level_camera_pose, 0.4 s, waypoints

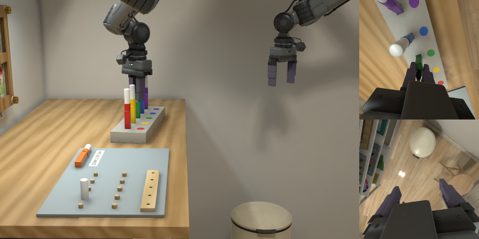R 367 297 1733, 0 100 0, 77 0 64, 94. L -140 326 1597, -1 100 0, 77 1 -63, 19. Base. Camera 437, 0 25 97, 100 0 0
R592574683500600500577500564094 L465581649499600500577501437019 B500500500

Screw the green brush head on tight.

L465581649500600500500500400013
